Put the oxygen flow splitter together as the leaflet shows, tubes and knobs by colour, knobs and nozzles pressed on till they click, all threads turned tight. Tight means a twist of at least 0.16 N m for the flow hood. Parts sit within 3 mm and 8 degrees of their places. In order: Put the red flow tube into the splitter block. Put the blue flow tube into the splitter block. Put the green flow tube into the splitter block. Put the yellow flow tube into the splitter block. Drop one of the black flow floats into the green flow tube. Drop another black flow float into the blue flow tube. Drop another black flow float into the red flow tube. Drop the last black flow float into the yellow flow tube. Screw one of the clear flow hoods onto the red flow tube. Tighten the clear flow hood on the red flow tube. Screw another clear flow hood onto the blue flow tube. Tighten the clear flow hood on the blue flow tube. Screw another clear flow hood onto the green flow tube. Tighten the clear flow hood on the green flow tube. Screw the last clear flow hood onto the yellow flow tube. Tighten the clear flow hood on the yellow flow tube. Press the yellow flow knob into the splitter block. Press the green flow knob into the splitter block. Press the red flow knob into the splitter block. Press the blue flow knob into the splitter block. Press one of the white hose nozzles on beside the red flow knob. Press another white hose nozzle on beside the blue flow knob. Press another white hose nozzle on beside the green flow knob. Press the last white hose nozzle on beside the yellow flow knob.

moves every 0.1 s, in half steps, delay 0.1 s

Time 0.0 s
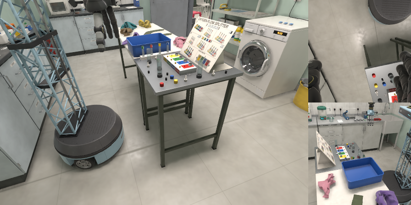C537 R446550420500600500496500600152t500408676i530590678m500590678r470590678e410372443

hold
B505500500
B517500500
B534500500
B547500500
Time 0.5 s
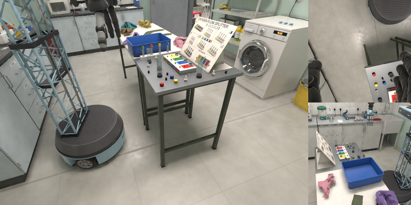C537 R454549420500600500496500600152t500408676i530590678m500590678r470590678e417372443

B553500500
B552500499
B545500499
B531500500
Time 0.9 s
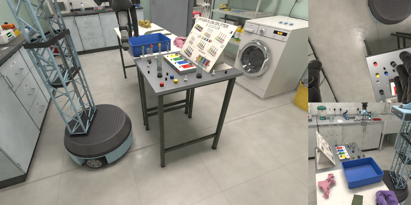C537 R475550421500600500496500600152t500408676i530590678m500590678r470590678e437372444

hold
hold
hold
hold
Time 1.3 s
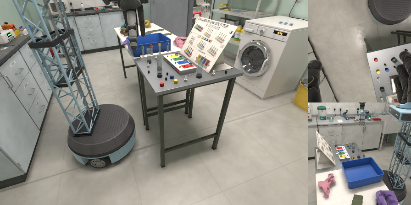C537 R476549421500600500496500600152t500408676i530590678m500590678r470590678e440372444

hold
hold
hold
hold
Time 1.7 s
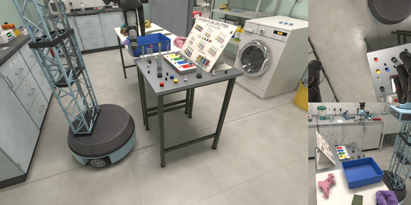C537 R476549421500600500496500600152t500408676i530590678m500590678r470590678e441372444

hold
hold
hold
R500498500
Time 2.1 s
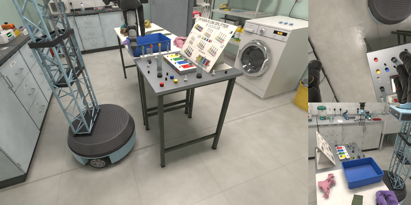C537 R476549421500600500496500600152t500408676i530590678m500590678r470590678e440372444

Re496502503
hold
Re493504505
Re491504506
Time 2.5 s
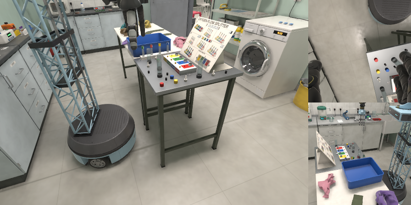C537 R476549421500600500496500600152t500408676i530590678m500590678r470590678e440373444

Re489506506
Re489504508
Re487506508
Re485506510
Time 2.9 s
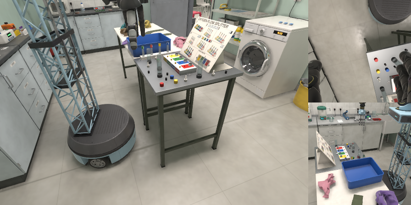C537 R476549421500600500496500600152t500408676i530590678m500590678r470590678e437374446

Re484508511
Re484508511
Re482508511
R500498500e480510513
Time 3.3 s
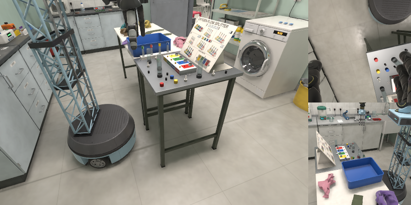C537 R476549421500600500496500600152t500408676i530590678m500590678r470590678e434376448

Re480512513
Re478512516
Re478514516
Re476516516
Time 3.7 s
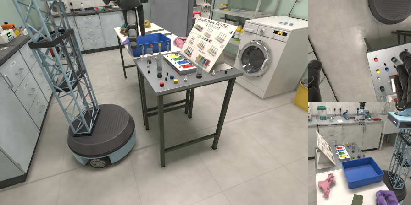C537 R476549421500600500496500600152t500408676i530590678m500590678r470590678e430378451

Re477516518
Re477518518
Re475518520
Re475520520
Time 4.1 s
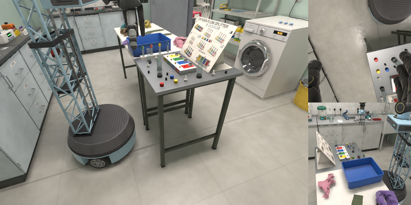C537 R476549421500600500496500600152t500408676i530590678m500590678r470590678e425382455

Re475522520
Re475522520
Re475522520
R500498500e477522522
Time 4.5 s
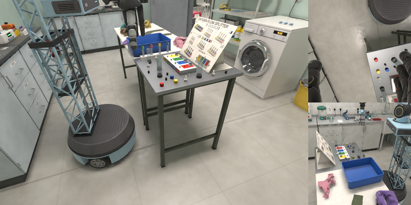C537 R476549421500600500496500600152t500408676i530590678m500590678r470590678e420386459

Re477524522
Re477526522
Re477528522
R500500500e477528522
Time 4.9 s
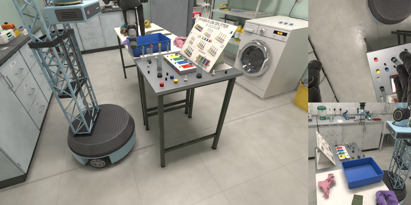C537 R476549421500600500496500600152t500408676i530590678m500590678r470590678e415391464

Re479528522
Re481528521
Re481528521
Re481530521
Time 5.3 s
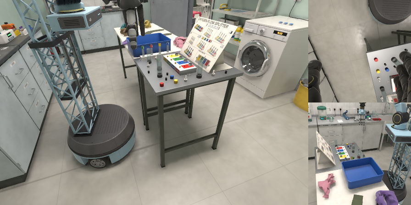C537 R476549421500600500496500600152t500408676i530590678m500590678r470590678e411397469

Re481530521
Re481530521
Re483530521
Re483532521
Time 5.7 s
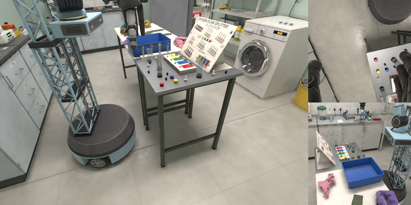C537 R476549421500600500496500600152t500408676i530590678m500590678r470590678e407403473

Re483532521
Re483534521
Re483534521
Re485536521
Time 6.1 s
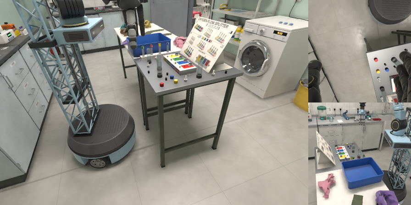C537 R476549421500600500496500600152t500408676i530590678m500590678r470590678e404410478

Re485536521
Re485536519
Re485536519
Re487536518
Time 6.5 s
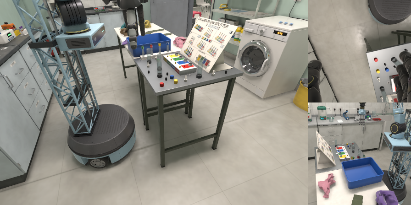C537 R476549421500600500496500600152t500408676i530590678m500590678r470590678e400417482

R500502500e489536518
Re490532514
Re492528511
Re492524511
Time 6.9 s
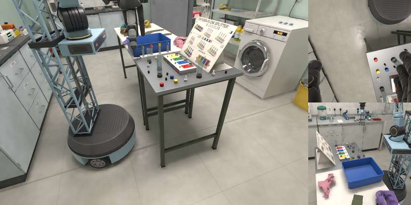C537 R476549421500600500496500600152t500408676i530590678m500590678r470590678e398423485

Re491524509
Re493522509
Re495520509
Re495518507
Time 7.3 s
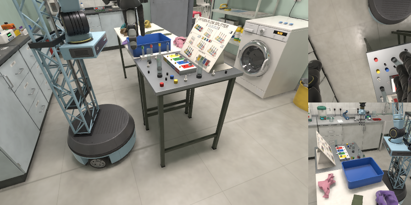C537 R476549421500600500496500600152t500408676i530590678m500590678r470590678e397428487

Re495516505
Re495514505
hold
Re499510504
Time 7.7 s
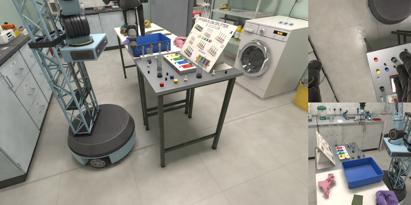C537 R476549421500600500496500600152t500408676i530590678m500590678r470590678e396431488

hold
hold
hold
R498502500
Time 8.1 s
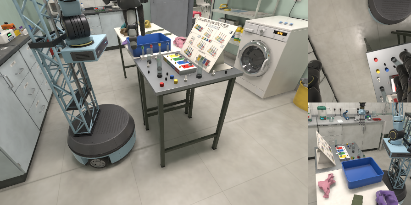C537 R476549421500600500496500600152t500408676i530590678m500590678r470590678e396432489

hold
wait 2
Ri500501500r500501500
Ri500508497r500508497
Ri500517491r500517491
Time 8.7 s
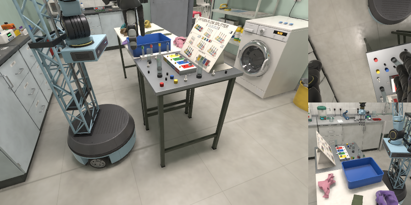C537 R476549421500600500496500600152t500408676i530593678m500590678r470593678e396431489

Ri500528483r500528483
Ri500523485r500523485
Ri500517487r500517487
Ri500509493r500509493
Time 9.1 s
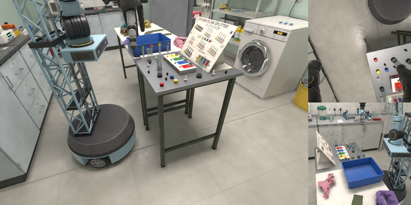C537 R476549421500600500496500600152t500407676i530620661m500590678r470620661e396431489

hold
hold
R504504512500504500500t500503500m500498500
R508508527500508500500t500506500m500494500
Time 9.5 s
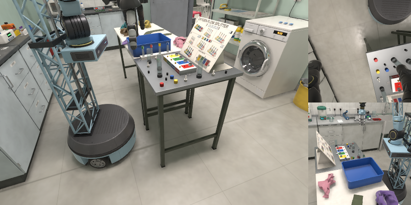C537 R476550422500600500497500600152t500408676i530625657m500590678r470625657e396431489

R514514550500514500500t500509500m500491500
R519518568500518500500t500510500m500490500
R525522581500522500500t500510499m500490499
R526526587500524500500t500509499m500490499
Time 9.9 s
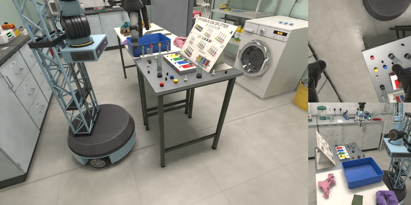C537 R480553434500600500509500600134t500420676i530625657m500577678r470625657e396431493

R527526593502526500500t500507500m500490500
R527526595502526498500t500506500m500490500
R527526593500526500500t500506500m500489500
R527528593500526500500t500507500m500489500
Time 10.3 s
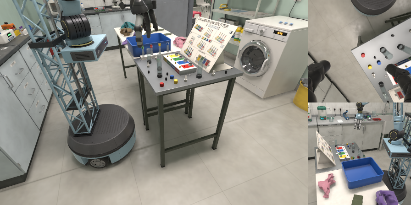C537 R486559455499600499530501595110t500429676i530625657m500563678r470625657e397430498

R529526593502526500500t500508500m500489500
R527526595502526498500t500508500m500489500
R527526595502526500500t500509500m500488500
R527528595502526500500t500509500m500488500
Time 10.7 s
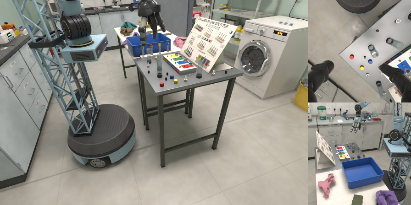C537 R492565474499600500548500588088t500437676i530625657m500549678r470625657e399430500

R529528593502526500500t500509499m500488500
R527526593502526498500t500509500m500488500
R527526593502526498500t500509500m500488500
R527526593500526500500t500509500m500488500
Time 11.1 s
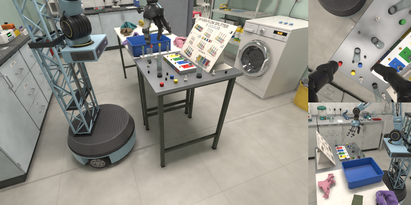C537 R497570491500600500562500579067t500446676i530625657m500537678r470625657e404431502

R527528593500526500500t500510500m500489500
R527526591502526500500t500511500m500495500
R524524585502524498500t500512500m500496500e533514503
R522520575502520500500t500512500e531512503
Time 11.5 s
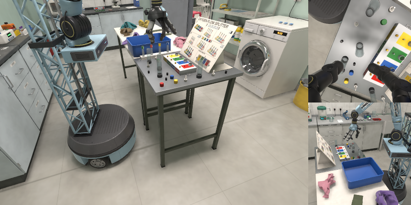C537 R502575509500600499575501566046t500457676i530625657m500527678r470625657e412433504

R517516558502516500500t500512500m500499500
R513512542502512500500t500501500m500498500
R508508525t500507498i500498502m500487496r500498502
R504502512500504498500t500502500i500499500m500501500r500499500
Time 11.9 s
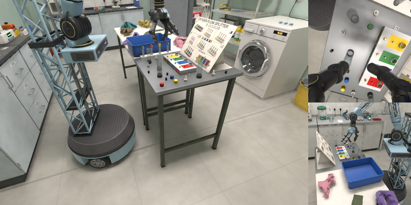C537 R505578519500600500581501559034t500466676i530625657m500523677r470625657e417435505

R501500504t500505500m500503501
Rt500504501i500501499r500501499
Rt500506498i500502498m500491497r500502498
Rt500502500m500501500
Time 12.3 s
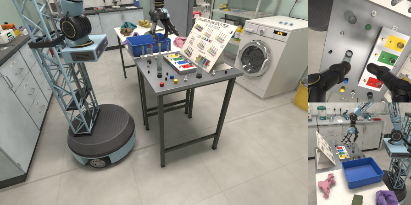C537 R505578519500600499582500558029t500471676i530621660m500524678r470621660e417435505

Ri500505496r500505496
R497500507500504500500i500505496r500505496
R491502520500512500500
R483502545500526500500
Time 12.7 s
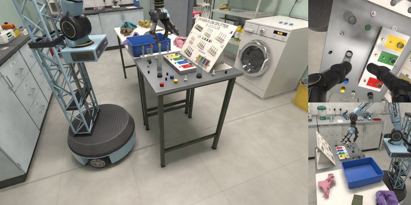C537 R504578521500600499584500555031t500471676i530624658m500526678r470624658e416435506

R471504574500544502500
R464506593500558502500
R461508599500562500500i500502498r500502498
R461510599502562500500
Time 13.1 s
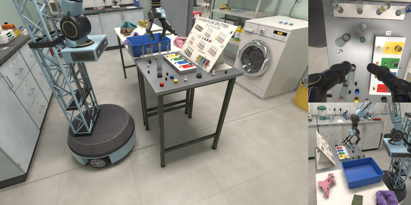C537 R497579540500600499599500516031t500471676i530623658m500526678r470623658e415434513

R461512599502562500500
R461522597502562502500
R462536593502558500500
R468550578502550500500
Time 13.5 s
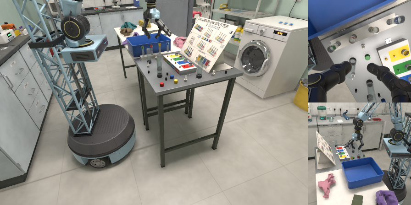C537 R489585560500600500597500474031t500471676i530623659m500526678r470623659e416434520

R479552548502530500500
R491544522500514500500
R499528504
R500512500
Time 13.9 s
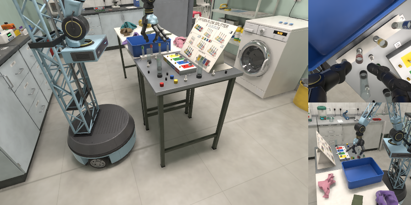C537 R487593564499600499593500464031t500471676i530623659m500526678r470623659e422437525

hold
hold
R500500500
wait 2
R500508502
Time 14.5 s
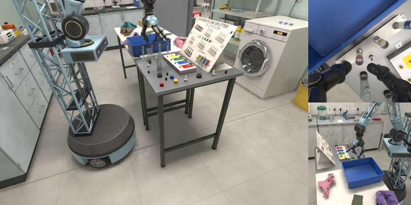C537 R487593564500600500593500464031t500471676i530623659m500526678r470623659e422437525

R498518502502500500500
R498530502
R498534502t500501500i500502498m500499500r500502498
R500532502t500504500m500496500
